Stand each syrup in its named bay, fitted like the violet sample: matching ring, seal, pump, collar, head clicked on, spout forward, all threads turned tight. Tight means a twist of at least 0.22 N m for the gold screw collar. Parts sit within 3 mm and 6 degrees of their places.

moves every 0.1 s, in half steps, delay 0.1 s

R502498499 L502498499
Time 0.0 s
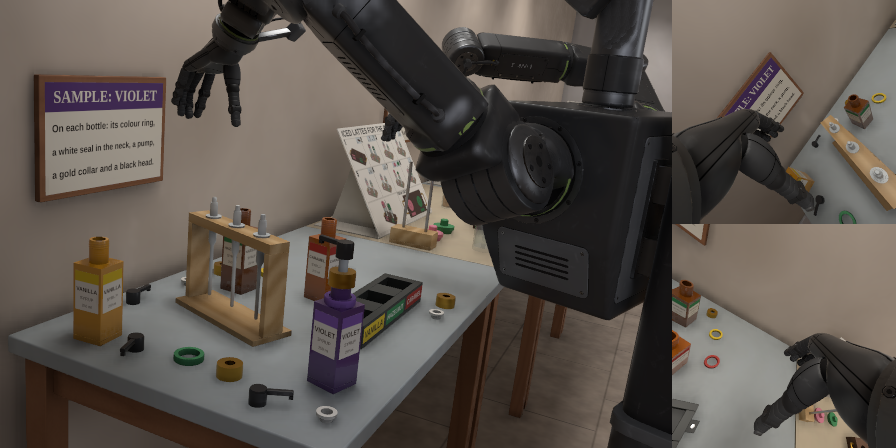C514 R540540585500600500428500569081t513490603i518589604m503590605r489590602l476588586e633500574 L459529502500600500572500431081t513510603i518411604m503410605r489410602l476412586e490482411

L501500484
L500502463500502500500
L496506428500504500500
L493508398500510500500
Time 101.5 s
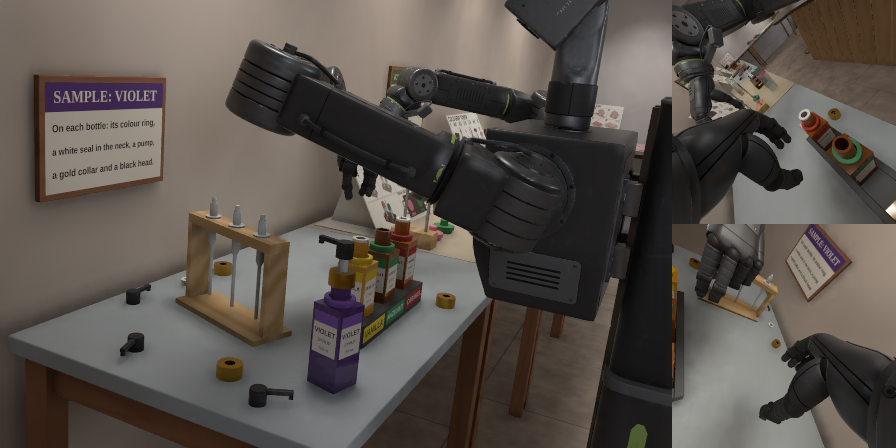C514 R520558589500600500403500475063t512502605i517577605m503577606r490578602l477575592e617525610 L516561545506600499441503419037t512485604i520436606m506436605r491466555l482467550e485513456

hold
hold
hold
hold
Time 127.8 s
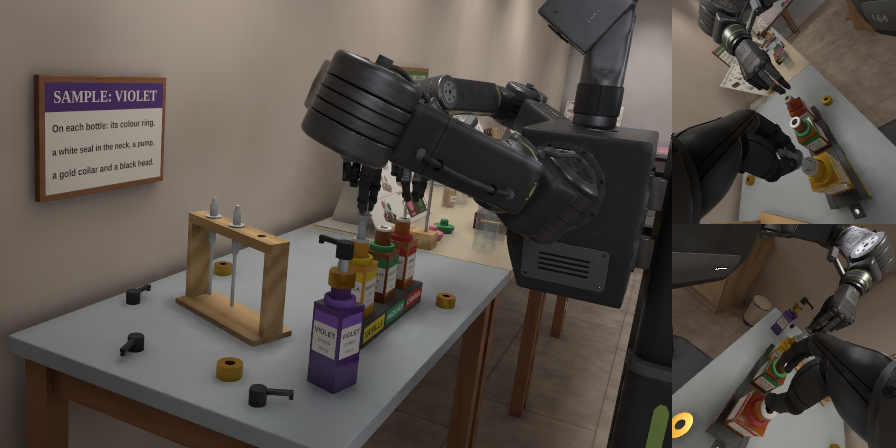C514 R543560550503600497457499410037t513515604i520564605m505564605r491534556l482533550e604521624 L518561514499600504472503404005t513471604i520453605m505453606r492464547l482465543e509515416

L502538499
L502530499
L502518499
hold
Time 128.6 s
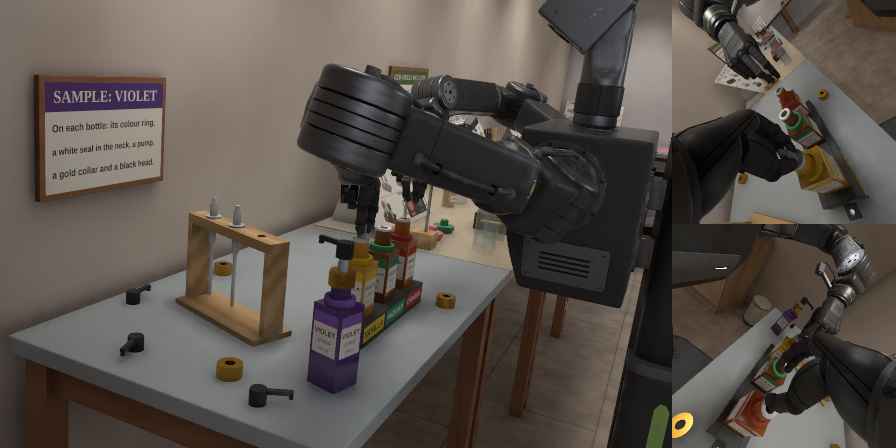C514 R544560550503600497457499410037t513515604i520564605m505564605r491534556l482533550e604521624 L518569514499600504472503404005t513471604i520453605m505453605r492464547l482465543e508518417

Lt500501500i500499500m500499500
Lt500501500i500498500m500499500
Lt500502500i500498500m500498500
Lt500502500i500498500m500497500
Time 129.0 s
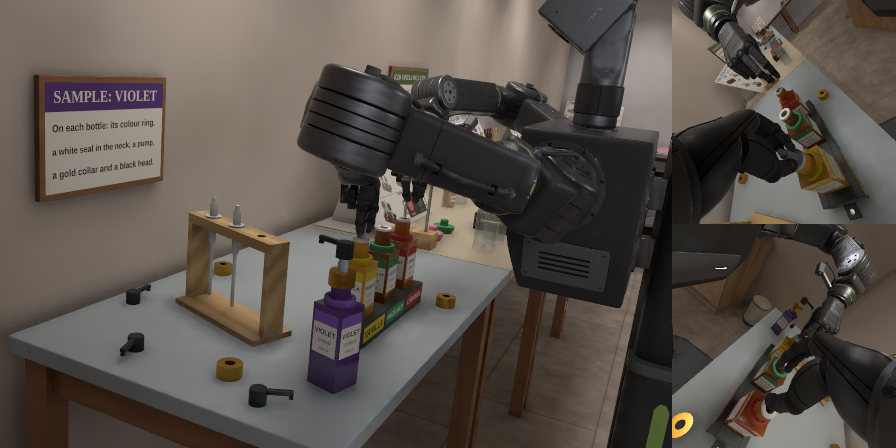C514 R543560550503600497457499410037t513515604i520564605m505564605r491534556l482533550e604521624 L518569514499600504472503404008t513472604i521451605m505452606r492464547l482465543e508518417

Lt500503500i500497500m500497500
Lt500502500i500497500m500496500r500500501l500500501
R503500503 L502496499i500496500m500496500r500502503l500502502
R507508519500506500500 L502476499t500504500i499494500m500493500r500502506l501502505
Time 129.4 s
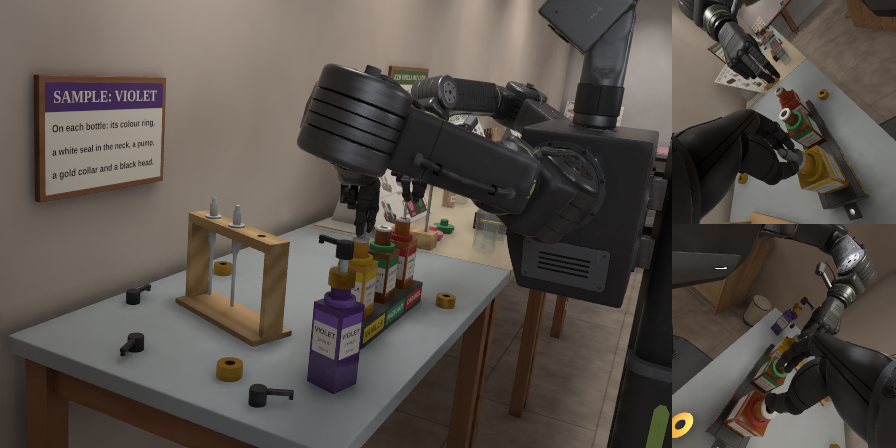C514 R543560550503600497457499410037t513515604i520564605m505564605r491534556l482533550e604521624 L518569514499600504472503404014t513475604i521448605m505448605r492464547l481465543e508518417

R512516540501514502500 L502452499r500501503l500501503
R520524563503526501500 L496428501r500500502l500500501e510474499
R525530580505538502500 L484418502500498500500t500501500m499500500r500500502l500500501
R527534588505544502500 L451422507498494501500m500501500
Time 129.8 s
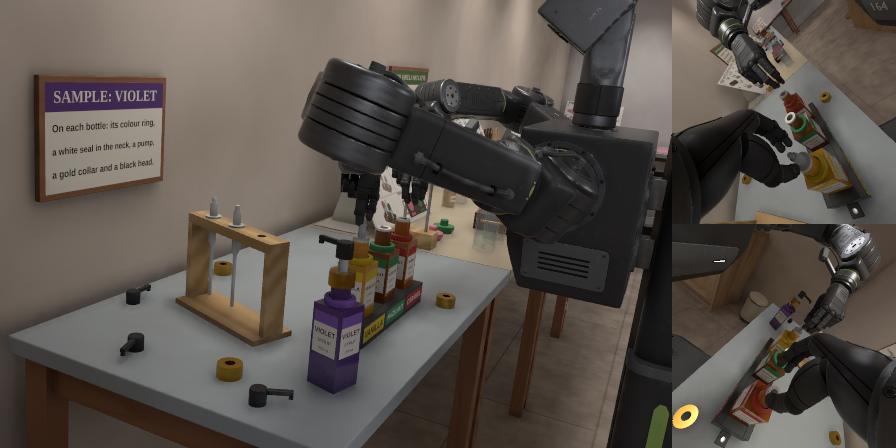C514 R545563556503600497451499413037t513515604i520564605m505564605r491534556l482533550e611524625 L518563514499600504473503404024t513479604i520443605m506442605r492465552l482466547e509516416

R526536591505546502500 L417436511497492499500
R525536587505544502500 L388458513497488499500r500500502l500500501
R522532579505538502500 L371476514497486499500l500500501e483494536
R517524560503526501500 L363486515498486501500r500501501l501501502e479494543
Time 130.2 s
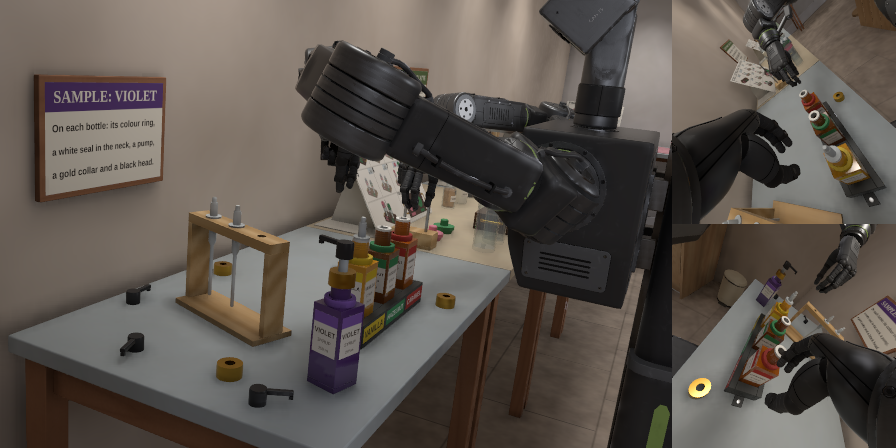C514 R549569571501600498430499428037t513515604i520564605m505564605r491534556l482533550e627531626 L506551515500600503477503403024t512479604i520442605m505443605r492466554l482467548e508514419

R513516542503514501500 L360494514496486501500e476496551
R508508523 L363504515496486501500e473502556
L369516513496486501500
L391534511498488501500
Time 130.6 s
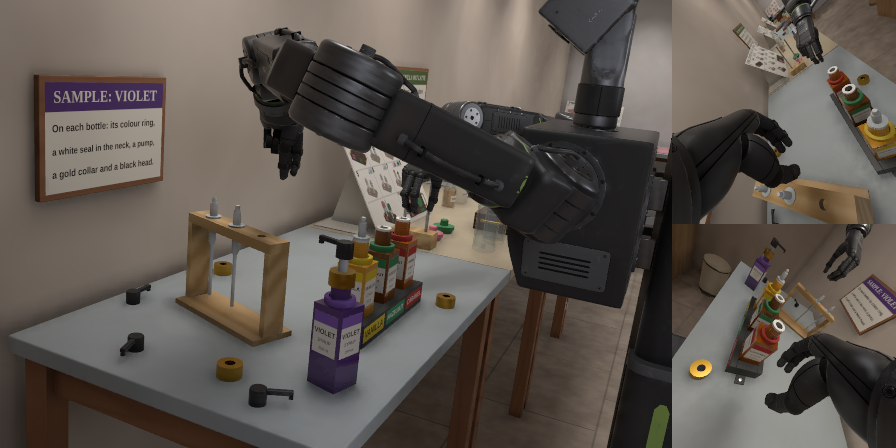C514 R551572580499600500423499437037t513515604i520564605m505564605r491534556l482533550e636534625 L484550518501600501484501401024t512479604i520442605m505443605r492466555l482468550e504513426

L420548507499492503500
L455550504
L478540499
L493524498
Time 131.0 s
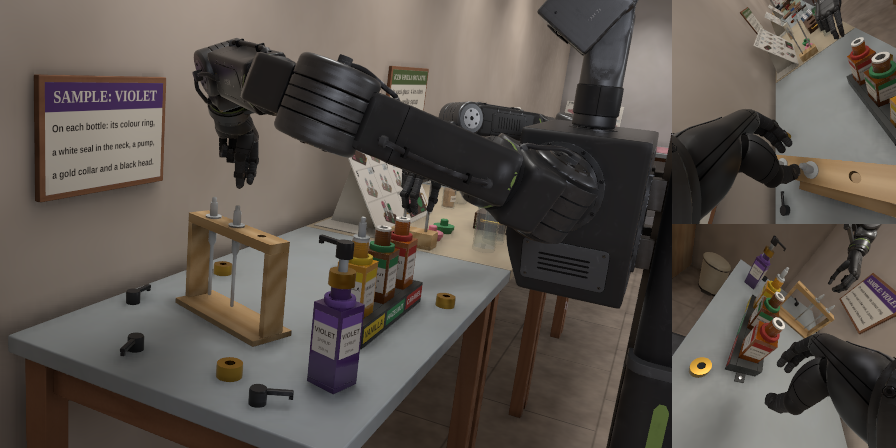C514 R551572580500600500422500437037t513515604i520564605m505564605r491534556l482533550e636535625 L468556520501600500489500401024t512479604i520442605m505443605r492467555l482468550e501517433

L499512498
hold
hold
hold
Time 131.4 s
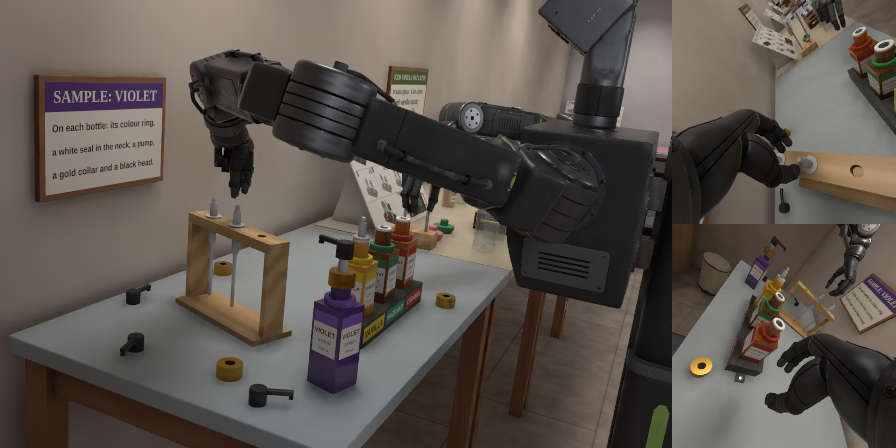C514 R551572580500600500422500437037t513515604i520564605m505564605r491534556l482533550e636534625 L467559520500600500489500401024t512479604i520442605m505443605r492467555l482468550e500518433

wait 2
L504522499500498500500
L504544499e497510499
L502556499
L502550499t500498500i500502500m500503500
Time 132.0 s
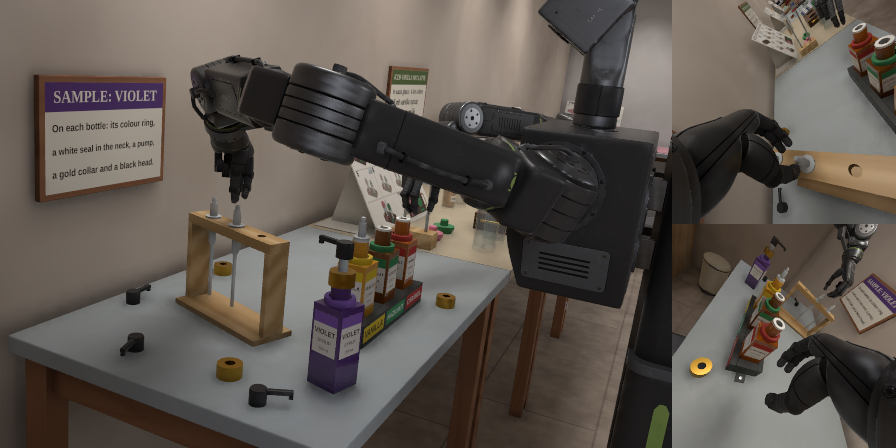C514 R551572580500600500422500437037t513515604i520564605m505564605r491534556l482533550e636534625 L467562520500600500490500400024t512479604i520442605m505443605r492467555l482468550e500519433

L502534499t500496500i500504500m500505500
L502520499m500505500
Lt500496500i500504500m500506499
Li500504500m500506499
